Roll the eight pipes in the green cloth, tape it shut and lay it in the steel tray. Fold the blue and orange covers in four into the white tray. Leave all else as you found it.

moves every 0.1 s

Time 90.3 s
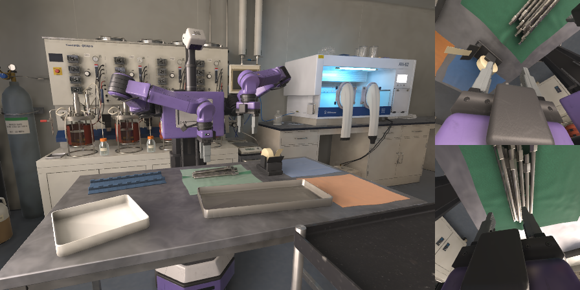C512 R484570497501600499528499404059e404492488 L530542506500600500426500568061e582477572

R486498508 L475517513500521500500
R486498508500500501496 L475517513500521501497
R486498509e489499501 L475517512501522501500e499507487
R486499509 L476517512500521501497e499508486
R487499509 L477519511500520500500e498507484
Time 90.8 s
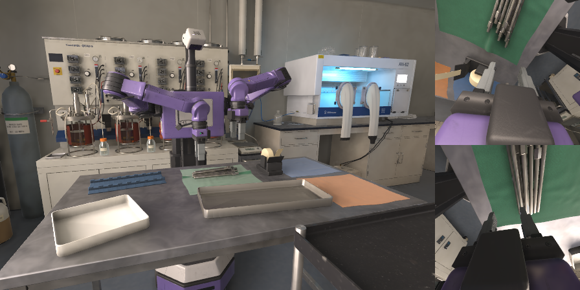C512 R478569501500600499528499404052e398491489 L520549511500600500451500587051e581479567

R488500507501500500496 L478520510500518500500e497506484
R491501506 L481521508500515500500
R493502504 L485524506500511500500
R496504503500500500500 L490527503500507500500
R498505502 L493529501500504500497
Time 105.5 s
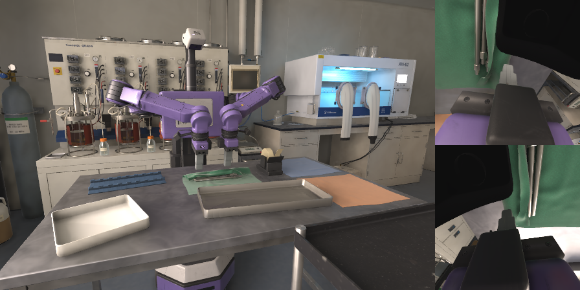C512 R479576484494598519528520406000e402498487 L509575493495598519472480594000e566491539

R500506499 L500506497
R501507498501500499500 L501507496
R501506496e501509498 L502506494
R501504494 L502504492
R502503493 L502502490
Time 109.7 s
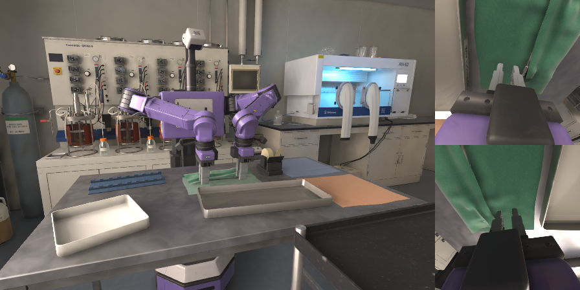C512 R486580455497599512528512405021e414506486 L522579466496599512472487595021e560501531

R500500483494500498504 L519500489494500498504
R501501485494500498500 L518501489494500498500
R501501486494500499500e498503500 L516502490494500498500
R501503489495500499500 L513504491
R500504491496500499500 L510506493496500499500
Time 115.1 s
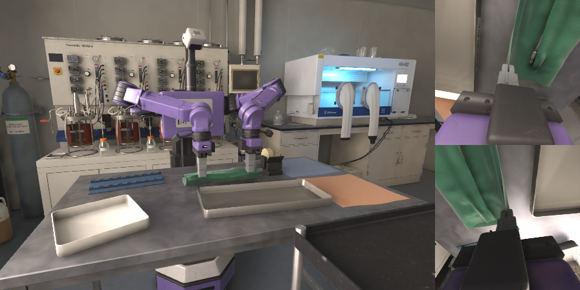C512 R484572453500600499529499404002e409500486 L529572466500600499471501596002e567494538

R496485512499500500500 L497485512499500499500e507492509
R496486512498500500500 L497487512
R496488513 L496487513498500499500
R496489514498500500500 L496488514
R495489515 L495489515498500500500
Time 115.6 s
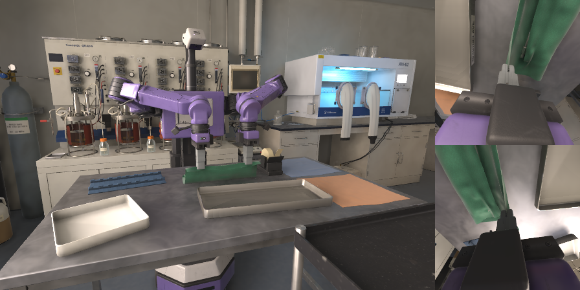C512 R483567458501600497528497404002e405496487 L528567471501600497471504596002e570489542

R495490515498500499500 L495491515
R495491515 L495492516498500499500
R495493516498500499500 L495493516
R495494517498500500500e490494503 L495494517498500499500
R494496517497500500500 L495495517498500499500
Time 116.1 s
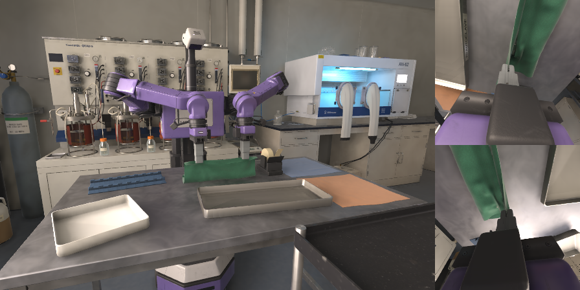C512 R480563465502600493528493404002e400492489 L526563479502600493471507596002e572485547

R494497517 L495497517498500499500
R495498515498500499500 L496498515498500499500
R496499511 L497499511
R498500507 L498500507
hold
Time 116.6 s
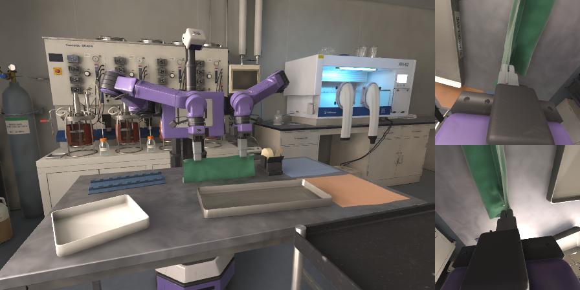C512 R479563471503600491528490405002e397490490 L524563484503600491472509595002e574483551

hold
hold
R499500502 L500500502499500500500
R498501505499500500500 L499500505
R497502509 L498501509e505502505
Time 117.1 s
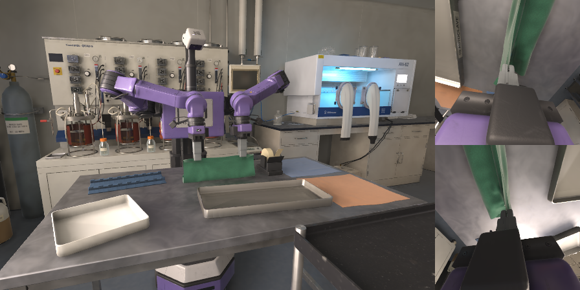C512 R478563472503600491528490405002e396490490 L524563485503600490471510595002e574483551

R496502512 L497502511499501500500
R496503514499500500500 L496503513
R496503514498500500500 L496504513499500500500
R496505514e495500500 L496504513499500499500
R496505513 L496505512499500499500
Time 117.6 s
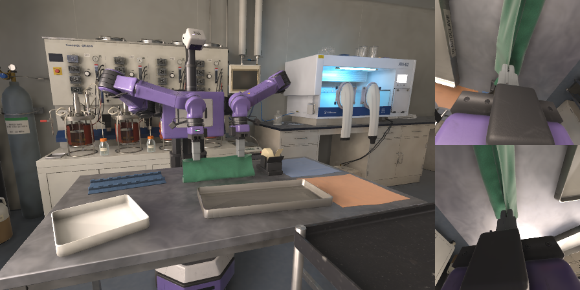C512 R477564477503599488528488405002e395488490 L522564490503599489472512595002e576483554

R496507513499500500500 L496506512
R496508512 L497508511499500500500
R496509511498500499500 L497508511498500500500
R497510511 L497509511
R497511510 L497509511
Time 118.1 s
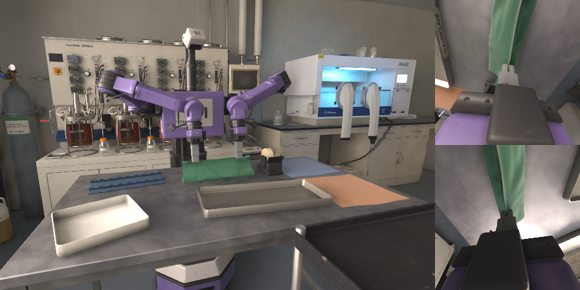C512 R475568482504599487528486405002e393489490 L521568495503599487472514595002e577483555

R497512510499500500500 L497510510499500499500e503505501
R497512509 L498511508e503505500
R497513508 L498512507
R498513506 L498512507
R498514505 L498512506
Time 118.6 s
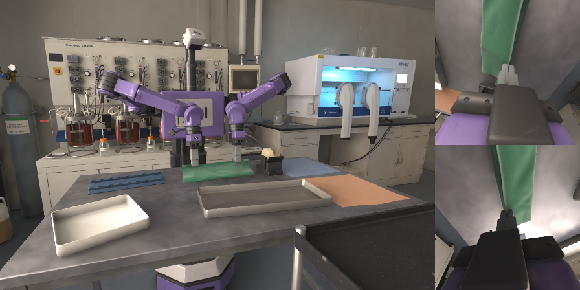C512 R474574486504599486528485405002e394490490 L520573498504599486472515595002e578485555

R498512504 L499510505
R498509503e500507498 L499508503
R499505502
hold
hold
hold
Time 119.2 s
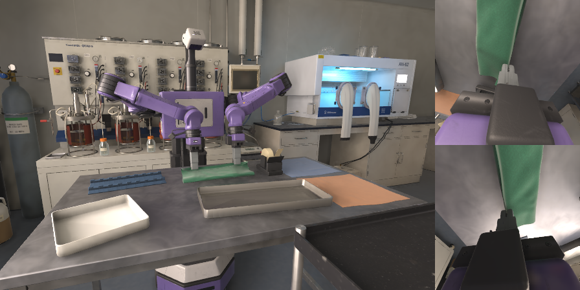C512 R474577487504599486528485405002e394492489 L520575499504599486472515595002e578486554

R500501501501500500500 L500501502501500500500
R499502503503501501510 L499502503503500501510
R499502504506501501505 L499503504506500502505
R499502505507500502500 L498503505507500502509
R499501505506500501509 L498502505506500502500
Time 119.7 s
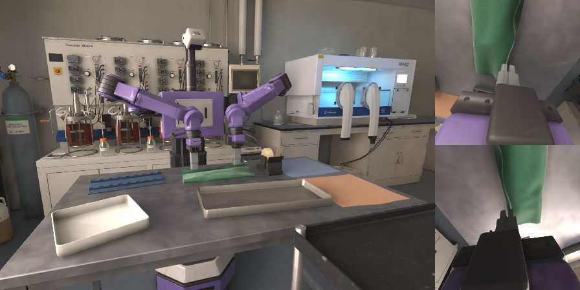C512 R474577488503600491528491404004e394493489 L519576501502600491472509596013e578487553

R498501506505500501516 L498501505505500501508
R498501506504500501500 L499500506504500501500
R498501506504500502506 L499500506504500501505
R498501506 L499501506503500501500
R498501506503500501500 L498501506503500501500
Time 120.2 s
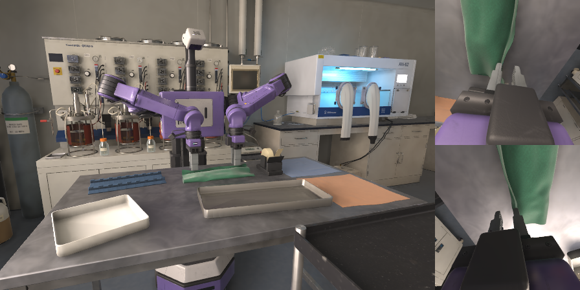C512 R473578490501600497528497404026e394494489 L519576503501600497472503596026e577487553

R498501507 L498502507
R498501507 L497502508
R498502508 L497503509
R498502508500500500503 L497503509500500500503
R498503508 L498504508
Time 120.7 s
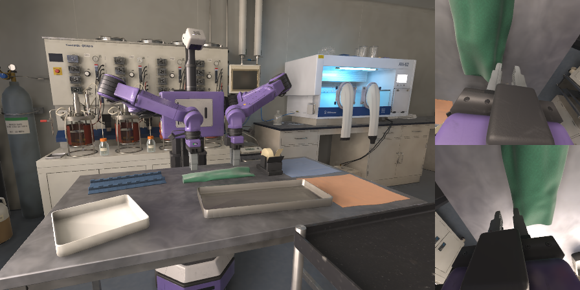C512 R472579493500600499528499404029e394493489 L518577506500600499472501596028e578487553

R498503507 L498504508e503504501
R498504507e499504499 L498505508
R498505507 L497506508
R498505507 L497506508
R497503508 L497506509
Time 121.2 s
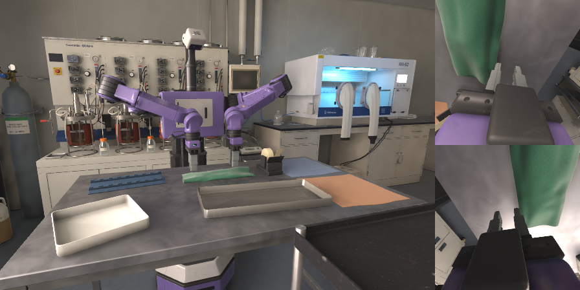C512 R472580496500600499528499404029e394494489 L517580510500600499472501596029e578488553

R497502509 L497504510
R497501510 L497502511
R497501509 L497501510
R497501508 L498501507
hold
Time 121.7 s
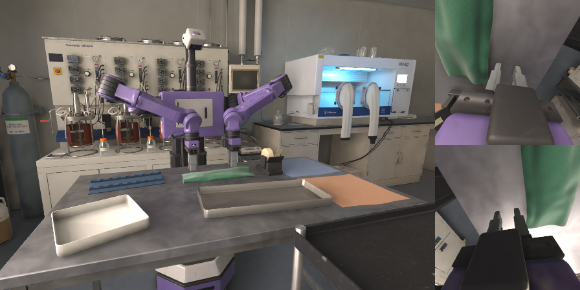C512 R470581500500600499528499404029e394494489 L516581513500600499472501596029e579488554

hold
hold
R501497500500500500497 L499496499
R502493499 L499493498500500500492
R503488497500500500494 L497488495
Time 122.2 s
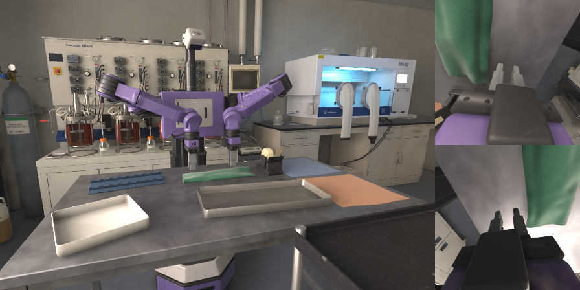C512 R470580501500600499528499404021e394493489 L515580514500600499472501596021e578487554

R504486495501500501489 L497485494501500500495
R505485493 L495485490
R507487491501500500496e501499500 L495486488501500501496
R508490488 L495490484
R509494485500500500500 L495493481500500500497
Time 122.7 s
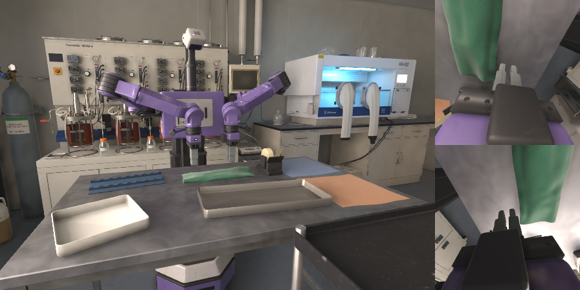C512 R473575498500600500528500404011e394491489 L514574510500600500472500596012e576484553

R510497483 L494497478e491502486
R511499481500500500496 L493499475
R511500480 L493500474
R511500479500500500495 L494500474500500500493
R510501481 L494501477
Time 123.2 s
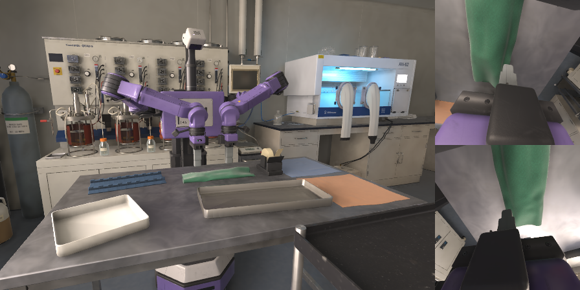C512 R477574489500600501528501404000e398492489 L511574499500600501472499596000e571485546

R510502484e508507497 L495501479
R508503487 L496503484
R506505491 L497505488
R503507495 L498507493
R501508498 L499507497
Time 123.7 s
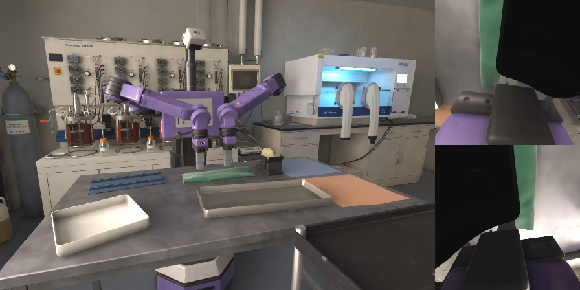C512 R480576484499600501528501404000e401495488 L509575492500600501472499596000e568487542

R500507499 L500507500
R500506500 L500506501
hold
hold
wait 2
L500500500
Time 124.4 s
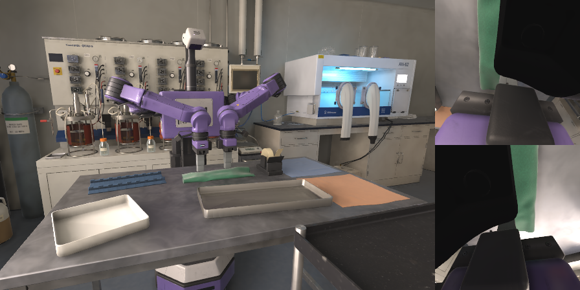C512 R480578484499600500528501404000e401496487 L509577492500600500472500596000e567488541

R500500500
R500501500 L500501500
hold
L500501500
R500501500 L500501500
R500501499 L500501499
R501502497 L501501497
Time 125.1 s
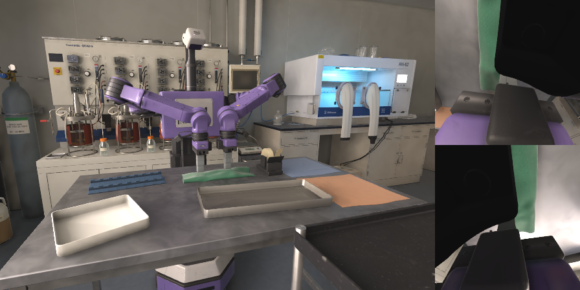C512 R480579484500600500528501404000e401496487 L509578492500600500472500596000e567488541

R501502495 L501501495
R502502494 L502501494
R502501494 L502501494
R502501494 L502501494
R502502494 L502501494
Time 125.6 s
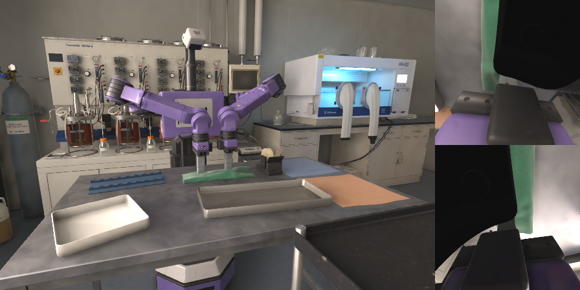C512 R481579481500600500528501404000e402497487 L510578490500600500472500596000e567488540

R502501494 L502501493
R502501494 L502501493
R502501494 L502501493
R502501493 L502501494
R502501493 L502501494
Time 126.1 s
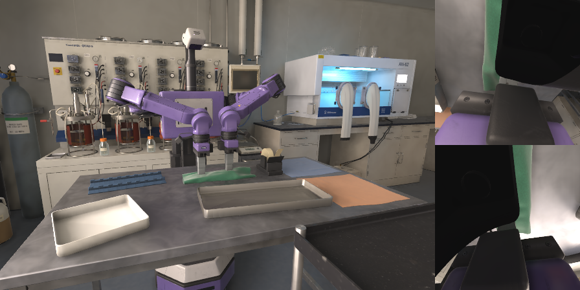C512 R482579479500600500528501404000e403497487 L510578487500600500472500596000e566489540

R502501494 L502501494
R502502494 L502501494
R502502494 L502501494
R502502493 L502502493
R502502493 L502501493
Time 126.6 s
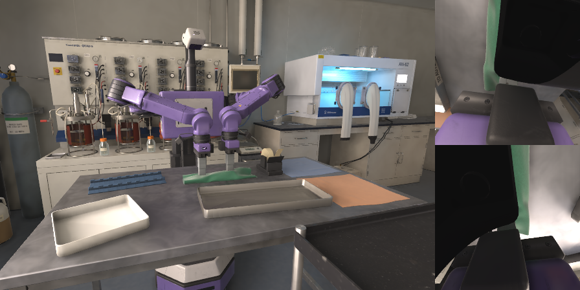C512 R483579476500600500528500404000e404498487 L511578485500600500472500596000e566489539

R502502493 L502501493
R501502493 L503501493
R501501494 L503501493
R501502494 L502501494
R502502494 L502501494
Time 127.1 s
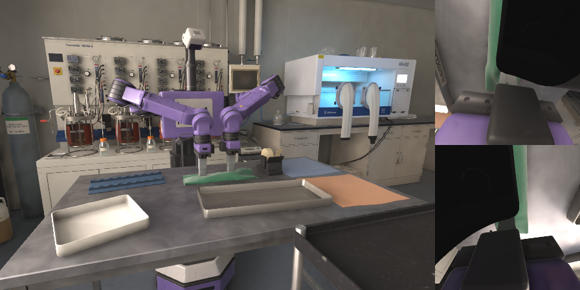C512 R483579474500600500528500404000e405498487 L512578482500600500472500596000e565490538

R502502493 L502500494
R502501494 L502501493
R502502494 L502501493
R502502494 L502502493
R502501493 L502502493
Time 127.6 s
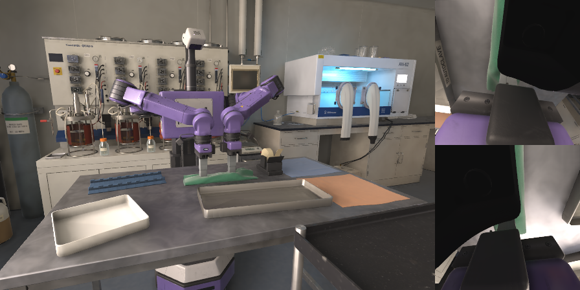C512 R484579471500600501528501404000e406498486 L513578479500600500472500596000e564491537

R502502493 L502501494
R501502494 L501501494
hold
R500502498
hold
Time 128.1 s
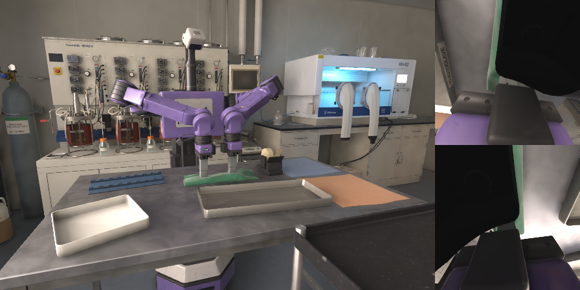C512 R484579469500600500528501404000e407499486 L513578478500600500472500596000e563491536

hold
hold
R500502499 L501501499
R501502497 L501501497
R501501495 L502501495
R502501494 L502501494
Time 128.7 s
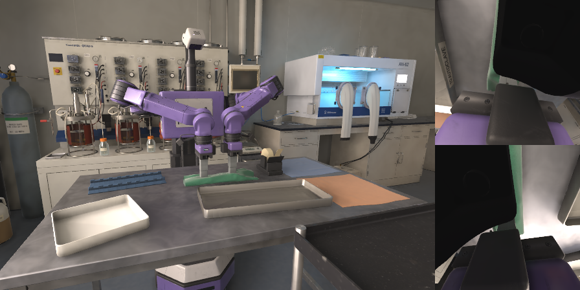C512 R485579469500600500528501404000e407499486 L513578477500600500472500596000e563491536

R502502494 L502501493
R502502494 L502501493
R502502494 L502501494
R502502494 L502501494
R502501494 L502501494
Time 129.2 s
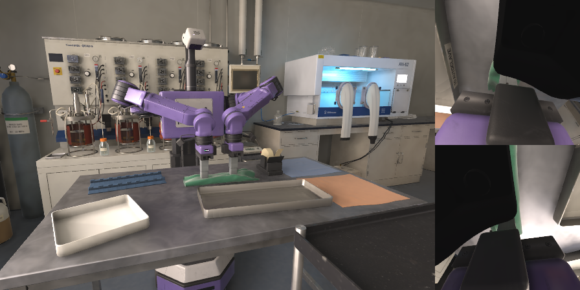C512 R485579466500600500528501404000e408499486 L514578475500600500472500596000e562492535

R502501494 L502501494
R502501494 L502501494
R502501494 L502501494
R502501495 L502501494
R501501494 L502501494
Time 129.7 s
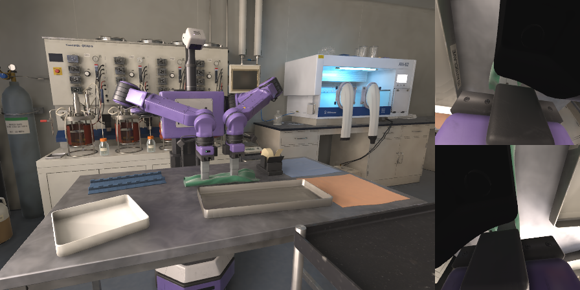C512 R486579464499600501528501404000e410500486 L515579472500600501472499596000e562493534

R501501494 L502501494
R502502494 L502501494
R502502494 L502502494
R502502494 L502501494
R502502494 L502501494
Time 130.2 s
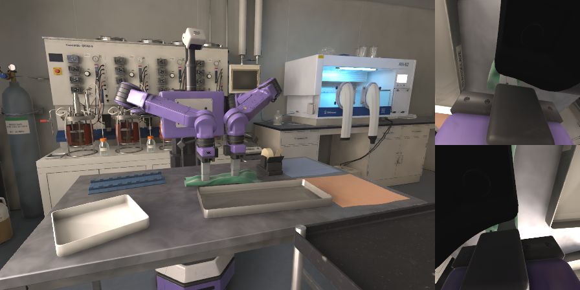C512 R487580461499600500528501404000e411501486 L516579469500600500472500596000e561494533

R502502494 L501501494
R502502494 L502501494
R502502494 L502501494
R502502494 L502501494
R502502494 L502501494
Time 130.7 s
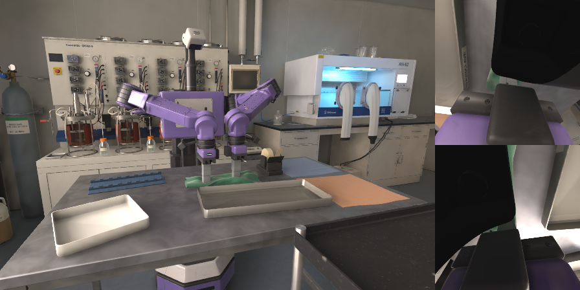C512 R488581459499600500528501404000e413502486 L516579467500600500472500596000e559495532

R501502494 L502501494
R501502494 L502501494
R501502495 L502501494
hold
R501501498
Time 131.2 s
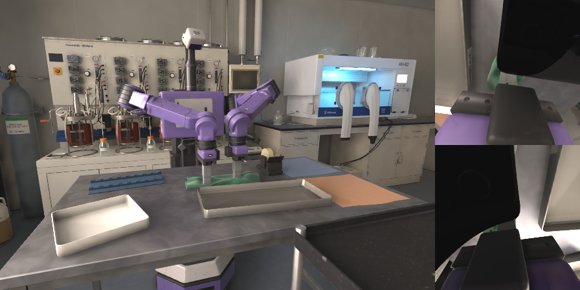C512 R488581457500600500528501404000e414503486 L517579465500600500472500596000e558496532

hold
hold
hold
hold
hold
R500502499
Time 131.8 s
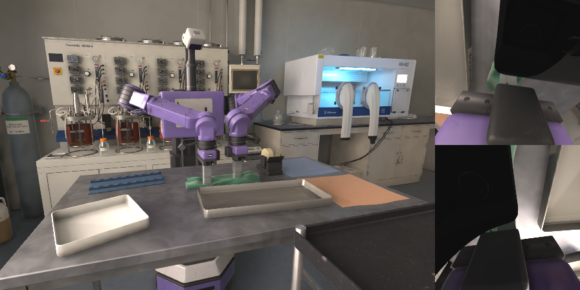C512 R488581456500600500528501404000e414503486 L517579465500600500472500596000e558496532

L501502498
R500502498 L501502496
L501502495
R500502498 L501501494
R501502498 L501502495
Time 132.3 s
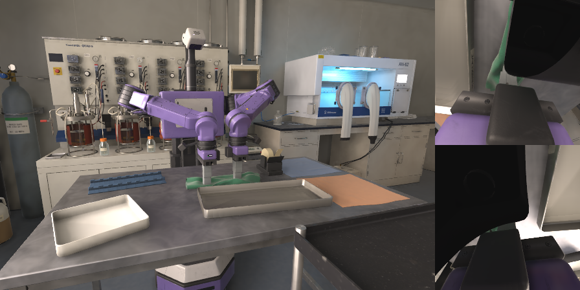C512 R488581456500600500528500404000e414503486 L517579463500600500472500596000e558496531

R501502497 L502502495
L502502494
R501502497 L502502494
L502501494
R500503497 L502501494
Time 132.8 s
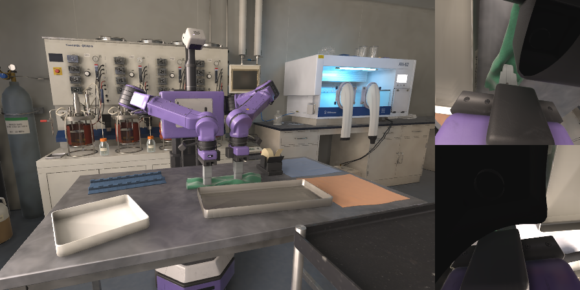C512 R489581455500600500528500404000e415504486 L518579461500600500472500596000e557497530

L502502494
R500502497 L501502494
L501502494
R501503497 L502502494
L502502494
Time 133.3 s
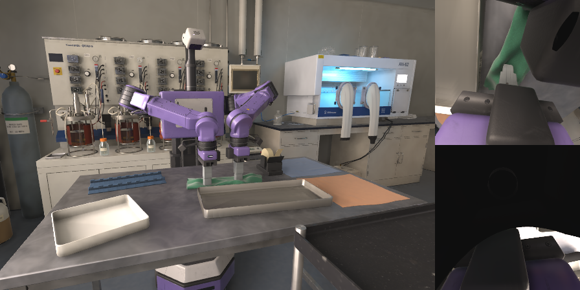C512 R489582454500600500528500404000e415504486 L518579459500600500472500596000e555498529

R501502498 L502502495
R501502498 L502502494
R501502497 L502502494
hold
hold
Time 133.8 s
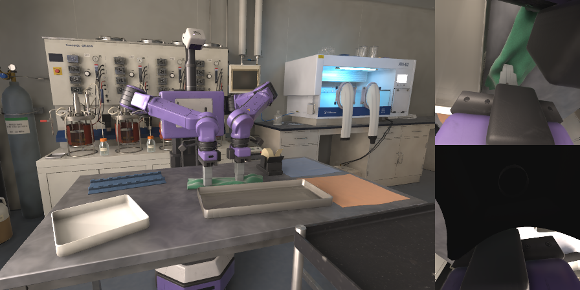C512 R489582453500600500528500404000e416504486 L518579458500600500472500596000e554499529

hold
L500501499
hold
hold
R500499500 L500496499
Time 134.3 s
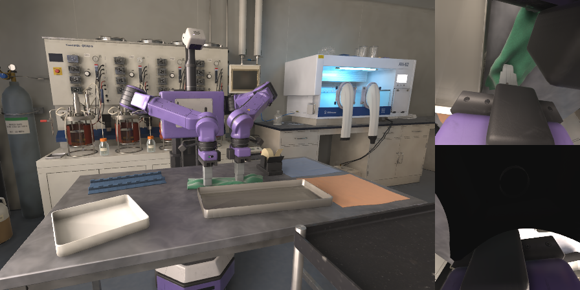C512 R489582453500600500528500404000e416504486 L518579457500600500472500596000e554499529

R499494500 L501491499500499500510
R499487500 L501482500499499500507
R499481501 L502474501500500500508
R497478502 L504469503500500501500
R495478503 L508467504502500501505
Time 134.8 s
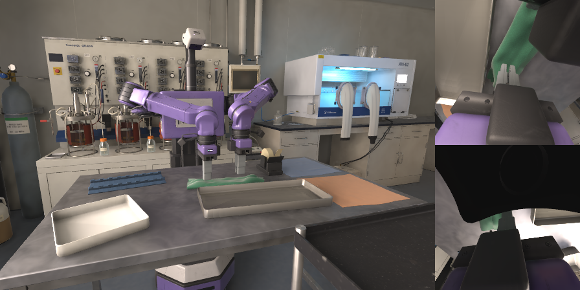C512 R488575453500600500528500404000e415501487 L520570458500600500472500596011e555494530

R491481505500500499500 L515468507503500501500e510489510
R488484506 L520468509505500501503
R485486507 L524467511506500502500
R484487509 L527467512507500502503
R483488509e480493501 L529468513507500502500
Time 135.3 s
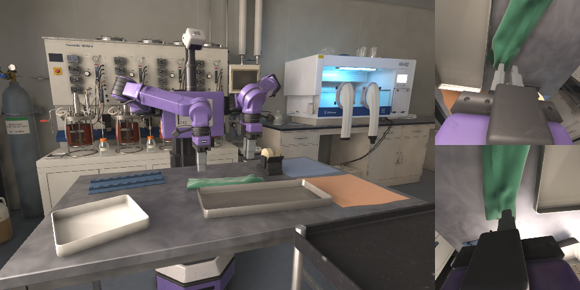C512 R484569456501600500528500404000e408496487 L527558461497600507472493596017e559489535

R483490509 L532471514507500502503
R483491507 L533475514506500502500
R483493507 L535478514506500502500
R484496506 L537481515506500501500e514499512
R484498506 L539484515506500501504
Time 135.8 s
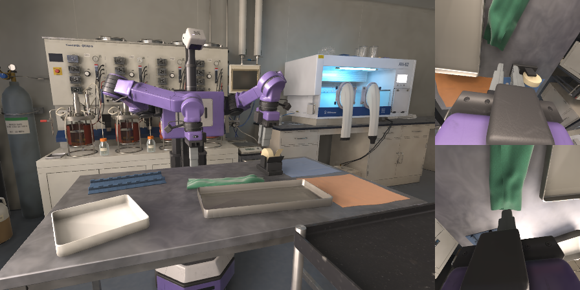C512 R476565459501600500528500404000e399493488 L542547467495599516472484595020e565486540

R485499505 L541487516505500501500
R485499505 L541489515505500501500
R487500504 L535491513504500501500
R489500503 L528493510504500501500
R493500502 L517495506
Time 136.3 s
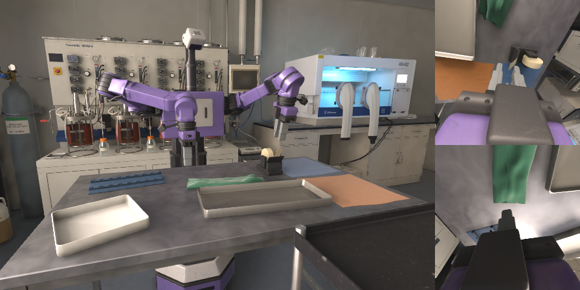C512 R470565461501600500528500404000e393492489 L559542473493597523472476593024e570486544

hold
hold
R500500500
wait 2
R500500501 L499500501
R499500502 L499500502 B502500500
R499500504 L499500504 B503500500
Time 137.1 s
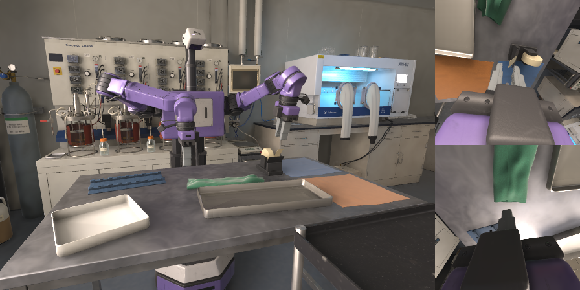C512 R470565462500600500528500404000e392492489 L560541474493597523472476593024e570486545

R498500505 L499500505 B505500500
R498500506 L498501506 B506500500
R497500508 L498500508 B508500500
R497500510e495501501 L497500510 B509500500
R497500511 L497500512 B510500500
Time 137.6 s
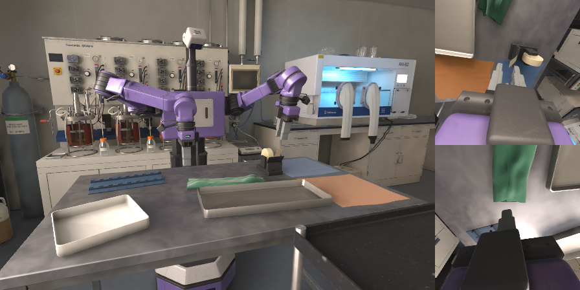C512 R470565461500600500528500404000e392491487 L560541473493597523472476593024e573485544

R497500513 L496500513 B511500500
R496500513 L496499514 B512500500
R495500515 L495500515 B514500500
R495500516 L495500516 B515500500
R495500517 L495500516e510500514 B516500500
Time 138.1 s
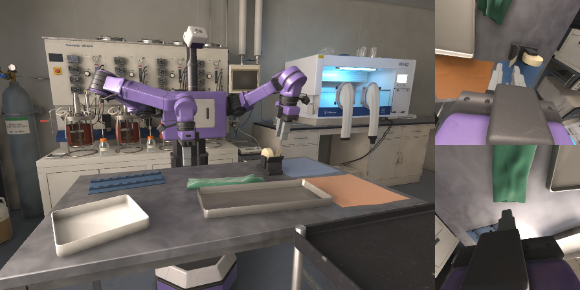C512 R470565461500600500528500404000e391490482 L560541473493597523472476593024e578483543

R495500518 L495500517 B516500500
R494499519 L494500519 B516500500
R494500520e491498503 L494499520 B517500500
R493500520e492498503 L493500521 B518500500
R494500520e492499503 L494499520 B518500500
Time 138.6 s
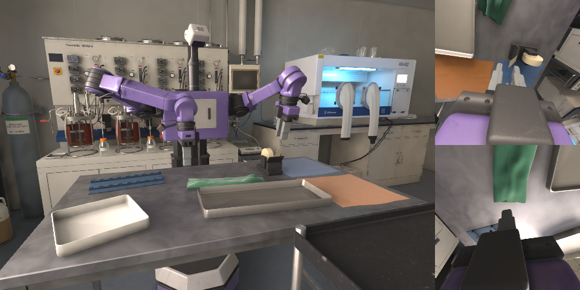C512 R470565461501600500528500404000e390489475 L560541474493597523472476593024e585483542

R494500519e493498503 L494501520 B518500500
R494500521e493498503 L494500521 B518500500
R494499521e494498503 L493499521 B518500500
R493500521 L494500521 B518500500
R493500520 L494500520 B518500500
